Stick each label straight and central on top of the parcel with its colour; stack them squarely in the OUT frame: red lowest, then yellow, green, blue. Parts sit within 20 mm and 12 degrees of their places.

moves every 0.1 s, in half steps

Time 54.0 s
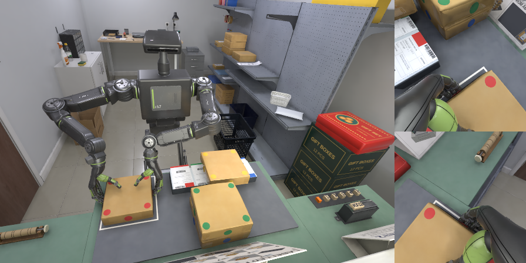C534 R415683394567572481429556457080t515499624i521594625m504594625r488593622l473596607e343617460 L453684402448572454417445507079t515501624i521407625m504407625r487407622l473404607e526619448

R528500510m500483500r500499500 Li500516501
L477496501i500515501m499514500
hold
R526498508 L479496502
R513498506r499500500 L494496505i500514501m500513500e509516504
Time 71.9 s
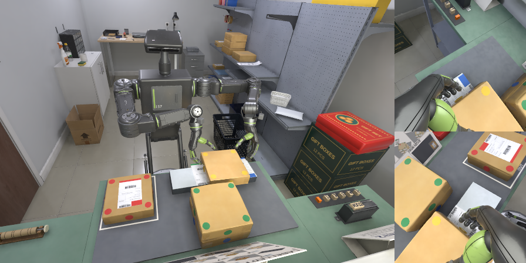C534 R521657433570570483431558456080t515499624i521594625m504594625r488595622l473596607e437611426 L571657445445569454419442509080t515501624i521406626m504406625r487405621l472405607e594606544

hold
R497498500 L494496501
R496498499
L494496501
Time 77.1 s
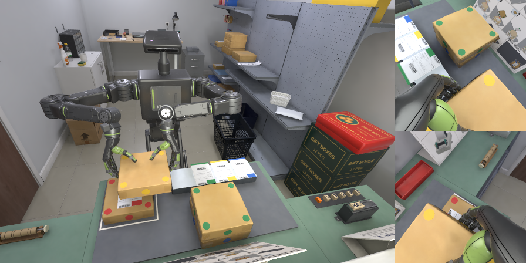C534 R431651400567572481428556459079t515499624i521593625m504594625r487593622l473596607e349607450 L470651408449573454417445507081t515501624i521405625m504405625r487406622l473405607e543594452

R441552476r501497500 L391550470m501520498
R460554484499494492500r501498500 L410552476r500500501
R480552491 L428550484m500520498r500499500e444566485
R503542500i499484501r500498500 L450540492e467574494
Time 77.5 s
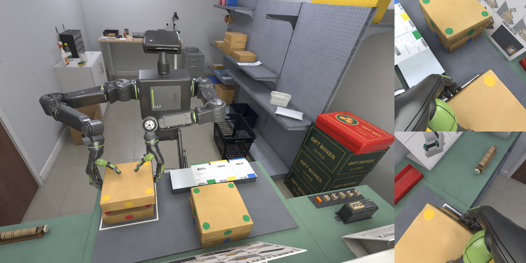C534 R416663394567572481428556458079t515499624i521593626m504594625r488593622l473596607e342610460 L455663403449572454417445507080t515501624i521406625m504406625r487406622l473405607e528603448

R518532505m500480499r500499500 L465530497e486564500
R526522508 L476522500r500499500e487548501
R528518510 L476516503e493542503
R528506510r500499500 L476504503i499521500m501518499e492526501
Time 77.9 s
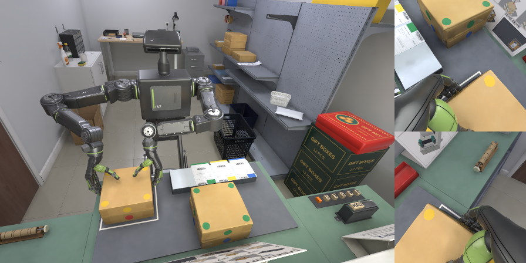C534 R415669394567572481428556458079t515499625i521593626m504594625r488594622l473596607e342611460 L453669402448572454417445507079t515501624i521406625m504407625r487405622l473405607e527614448

Ri499484500 Le493508500
Ri499485500r499500500 Lm500517499
Li499519500m500516499
R528496510 L477496501i499518500
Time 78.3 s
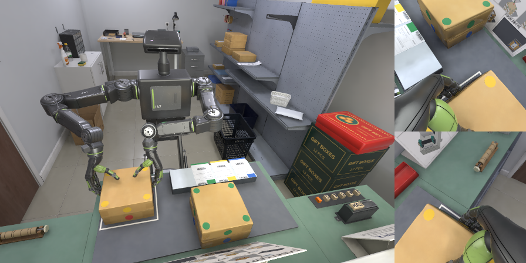C534 R415669394567572480428555458079t515499624i521593625m504594625r487594621l473596607e342611460 L454669402449572454417445507078t515501624i521408625m504408625r487405622l473405607e527614448

R514496508i500486501 L489496505i499518501m500515500
R499494502 L504496508i500517501
R487492498i500488501r500501500 L518494510m500513499
R480488498i500493500m500487499 L526486511t500494500i500504500m500507499r500506500l500505502
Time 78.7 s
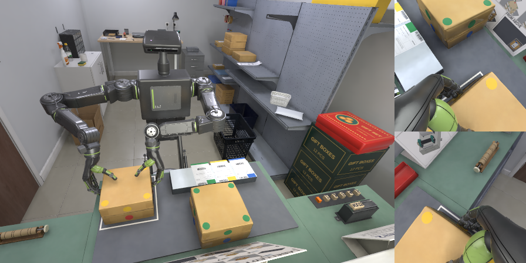C534 R412669393569570482430557457069t515499624i521584626m504584625r487594622l473596607e341611463 L456669403446571454418443508069t515501624i521417627m504418625r487405622l473405607e531614449

R483486500i500499500m500494499 L525468510t500488500i500493499m500496500r500512500l500512502
R488486499i500509500m500503501 L526456511500498503500t500488500i500488499m500492501r500512500l500512502
R496482499i500512499m500514501 L542464524507488500500t500489500m500493500r500512500l500511500
R497480500i500510499m500515501 L562478541517476500500t500489500r500511500l500508500
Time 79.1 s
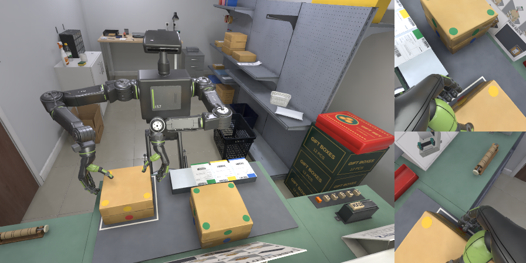C534 R410667393570569483431558457071t515499625i521589626m504583626r487595622l473596607e340610465 L462663406446571454419442505062t515488624i521409626m504413625r487419622l473420610e538611450

R500476503m500511500 L580494554523466502500t500498500i500502500m500503500r500497500l500495500
R500476503 L591504559525462503500t501485497i500511500m500509499r500495500l500493500
R500476500502500501500 L594512564525462506500t500497500i500509500m500510500r500504500l500502499
R499476494 L594512564526460508500t500498500i500510499m500511500r500505500l500509499
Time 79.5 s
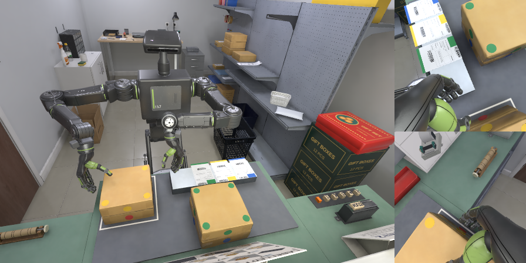C534 R409662393570569483431558457079t515499625i521594626m504594626r487595622l473596607e339609465 L480663418457577454423442474042t515476623i521417626m504420625r487421622l473418610e551612455

R499476487504500501500 L597514563526460511500i500511500m500504501r500505500l500503500
R500478483508500503500 L597516563525460513500i500505500m500504500r500503500l500502500
R501476481509498504500 L597518563523460516500i500505500
R503472482509498501500 L596516562522460518500t501489498i500506499m500504499
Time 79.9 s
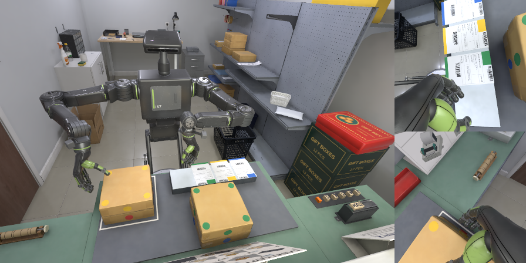C534 R409658389569571487431559460079t515499625i521594626m504594626r487595622l473596607e341608461 L501667431462582456441442443037t515478624i521425625m504427625r487427622l472424609e570616468

R502472484509500501500 L596516565519462521500t502474493i500514497m500507498
R499474484508500503500 L596516565516462523500t500496500i500503500m500502500
R500476486508500503500 L596514565513460524500t499512503i500495501m500498501
R500478486506500502500 L594514564510460524500
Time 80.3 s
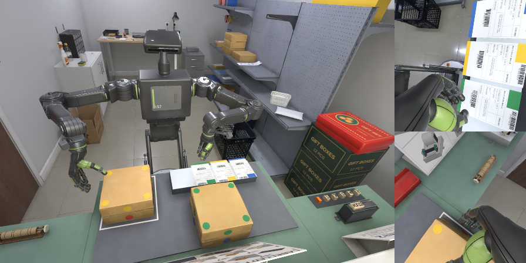C534 R409653385568573492430561463079t515499625i521594626m504594626r487595622l473596607e344608457 L522670444462581455471443423024t516469623i521431625m504430625r487427622l472425609e588619492

R502482487506500502500 L593512563507462525500
R501486488504500501500 L588510559506466523500
R500488490504500501500 L573506549503472520500
R499492492 L555502536501478516500
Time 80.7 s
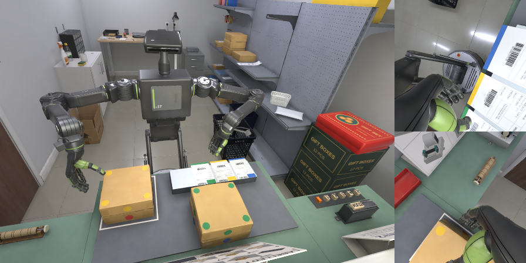C534 R409650382567574494429562466079t515499625i521594626m504594626r487595622l473596607e347607453 L540672456461576448501444417035t515478625i521428625m504428625r487427622l472425609e596614522

R499496494502500501500e503492492 L528500520500488507500
hold
L499498502
hold
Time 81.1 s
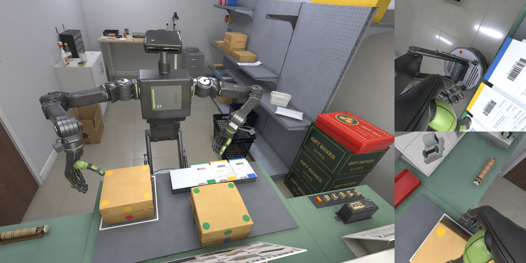C534 R409650381567574495429562466079t515499625i521594626m504594626r487595622l473596607e348606452 L543672458461575446507444417035t515478625i521428625m504428625r487427622l472425609e596612527

L500498503
hold
L500500503
R500496503 L500500503
hold
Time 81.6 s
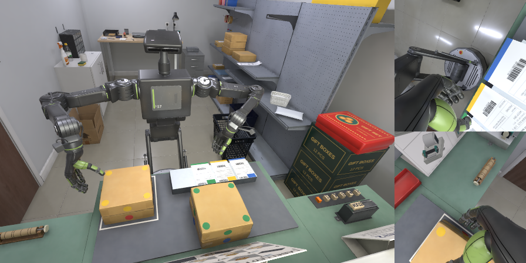C534 R409650382567574495429562466079t515499625i521594626m504594626r487595622l473596607e347606452 L544673459462575446507444417035t515478625i521428625m504428625r487427622l472425609e596612528

hold
hold
L502520501
L502540501
L500552500
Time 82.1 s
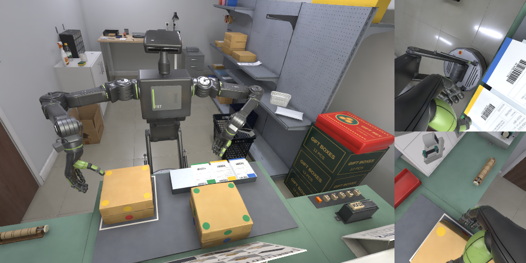C534 R409650382567574495429562466079t515499625i521594626m504594626r487595622l473596607e347606452 L544677459462575446507444417035t515478625i521428625m504428625r487427622l472425609e596613527

L501550498
L502538490
L504522481
R498498503 L506506475
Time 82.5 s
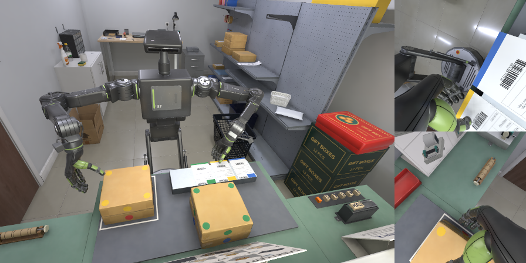C534 R409650382567574495429562466079t515499625i521594626m504594626r487595622l473596607e348606452 L544686456461575446507444417035t515478625i521428625m504428625r487427622l472425609e596617524

L507494476
L505484486
L501480498t500492500i500505500m500506500r500507500l500506500
L499484504t500486500i500511500m500512500r500513500l500512500
